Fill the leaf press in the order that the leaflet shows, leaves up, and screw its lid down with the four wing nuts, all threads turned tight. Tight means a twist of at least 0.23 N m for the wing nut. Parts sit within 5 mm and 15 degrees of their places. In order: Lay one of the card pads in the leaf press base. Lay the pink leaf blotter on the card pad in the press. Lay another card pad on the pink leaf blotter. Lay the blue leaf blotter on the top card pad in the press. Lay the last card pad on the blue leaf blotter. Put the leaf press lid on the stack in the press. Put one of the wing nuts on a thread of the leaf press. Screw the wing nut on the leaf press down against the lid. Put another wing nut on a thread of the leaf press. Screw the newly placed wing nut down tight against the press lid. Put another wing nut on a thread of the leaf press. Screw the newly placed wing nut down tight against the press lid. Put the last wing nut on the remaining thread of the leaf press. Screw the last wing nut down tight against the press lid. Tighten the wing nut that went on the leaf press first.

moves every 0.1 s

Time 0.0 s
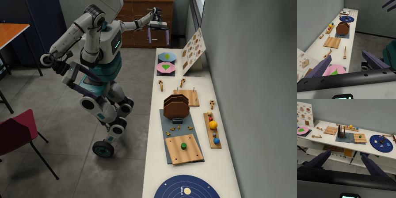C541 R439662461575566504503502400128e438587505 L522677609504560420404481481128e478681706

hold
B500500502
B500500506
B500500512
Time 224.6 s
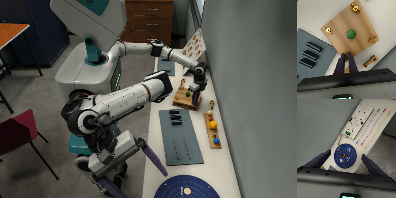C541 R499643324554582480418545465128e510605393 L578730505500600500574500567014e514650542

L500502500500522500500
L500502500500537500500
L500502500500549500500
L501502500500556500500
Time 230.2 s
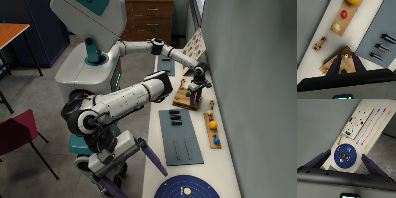C541 R500643324554582480418545465128e510605393 L578730505500600500421500439043e515647543

L500500500500497500500
hold
hold
L500500500500501500460
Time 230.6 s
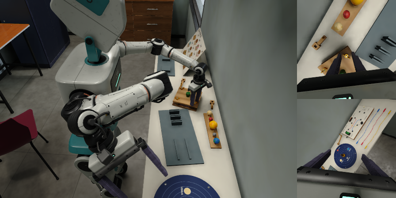C541 R500643324554582480418545465128e510605393 L578730504500600500425500434043e515647543

L500500500500501500460
L500500500500500500460
hold
L500500500500500500476
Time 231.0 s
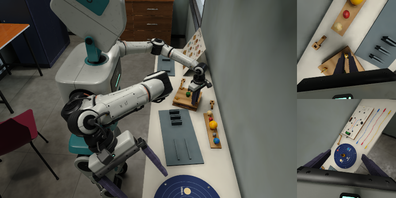C541 R499643324554582480418545465128e510605393 L578730504500600500424500435014e515647543

hold
L499503500500512500500
L498509500500534500500
L497512501500549500500
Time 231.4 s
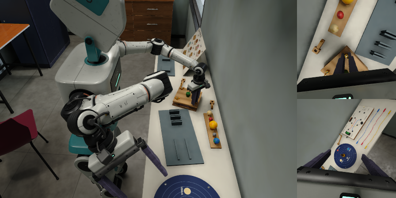C541 R499643324554582480418546465128e510605393 L578730504500600500416500446014e515647543

L497512501500553501500
L497512501500554501500
L497512501500555501500
L497512501501544501500
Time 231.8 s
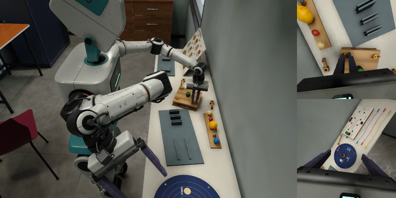C541 R499643324554582480418546465128e510605393 L577730504501600499405502532014e514647543

L497512501501525501500
L497512501501511502500
hold
hold
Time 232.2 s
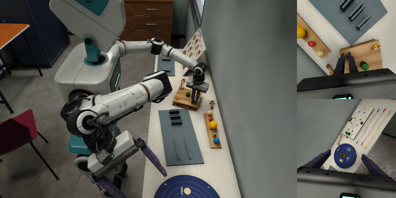C541 R499643324554582480418546465128e510605393 L577730504501600500415501552014e515646543

L497512501500514501500
L497512501500527501500
L497512501501531501500
L497512501501530501500
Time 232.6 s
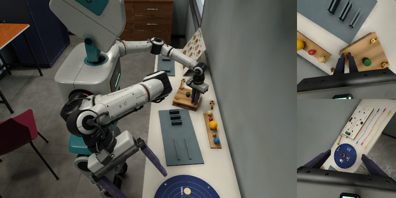C541 R499643324554582480418546465128e510605393 L577730504501600499430501572014e514646543

L497512501500522501500
L497512501500512501500
L497512501500506501500
hold
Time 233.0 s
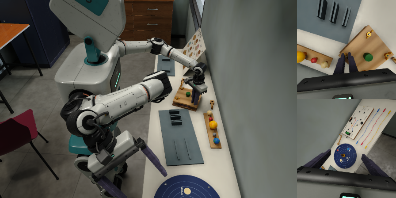C541 R499643324554582480418546465128e510605393 L577730504501600499451501587014e514646543

hold
L497512501501510501500
L497512501501518501500
L497512501500516501500
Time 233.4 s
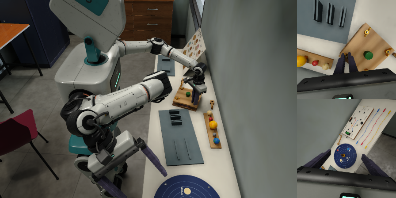C541 R499643324554582480418546465128e510605393 L577730504501600500459501591014e514646543

L497512501500511501500
hold
hold
L497512501501505501500
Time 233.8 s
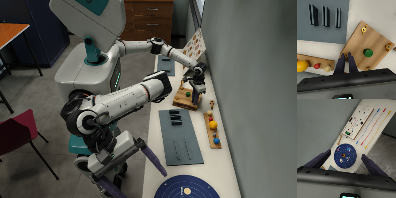C541 R499643324554582480418546465128e510605393 L577730504501600499470501595014e514646543

L497512501501508501500
L497512501500509501500
L497512501500508501500
hold
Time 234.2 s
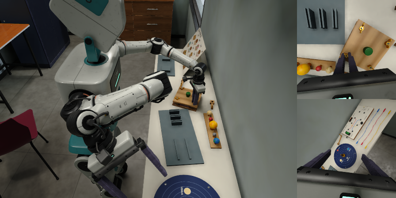C541 R499643324554582480418546465128e510605393 L577730504501600500479501598014e514646543

hold
L498506500
L500501500500500500500e500496501
L500500500
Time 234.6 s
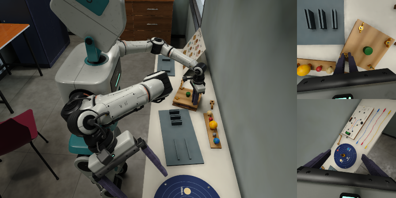C541 R499643324554582480418546465128e510605393 L577730504501600500480501598014e514645543

hold
hold
L500500499500500500516
hold
hold
